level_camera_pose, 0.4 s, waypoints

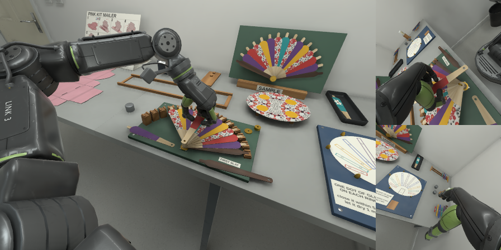R 557 90 34, 0 100 0, 58 0 82, 96, tips 15 -12 123, 21 106 124, 4 106 125, -13 107 122, -28 104 102. L 30 312 383, -2 100 7, -89 -5 46, 10, tips 17 -28 106, 18 -63 107, 6 -43 69, -10 -41 62, -21 -40 56. Base. Head 35 40. Camera 1252, 0 64 77, 100 0 0
R639523259500600500558500582096t500500500i500500500m500500500r500500500l500500500 L507578346498600507411495546010t500500500i500500500m500500500r500500500l500500500 B500500500 E500500

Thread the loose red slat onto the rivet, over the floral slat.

R639522258500600500558500582096 L494578353497599512402499480010i500501500 B501500500
